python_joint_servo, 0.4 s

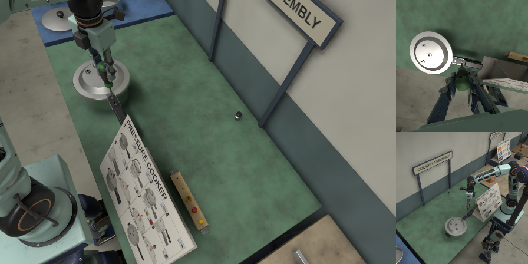R joints -31 10 18 105 -3 65 22, 318 312 1172, -1 0 -100, 47 -88 -1, 30. Torso joints 443. Base. Camera 246 -271 1767, 32 39 -86, 86 -49 10
arm.servo_j([-0.542, 0.173, 0.313, 1.837, -0.051, 1.141, 0.381])
arm.gripper.move(0.030)
torso.move(0.443)
base.move(0.000, 0.000, 0.000)

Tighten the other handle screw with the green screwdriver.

arm.servo_j([-0.464, 0.188, 0.413, 1.825, -0.080, 1.152, -0.506])
arm.gripper.move(0.021)
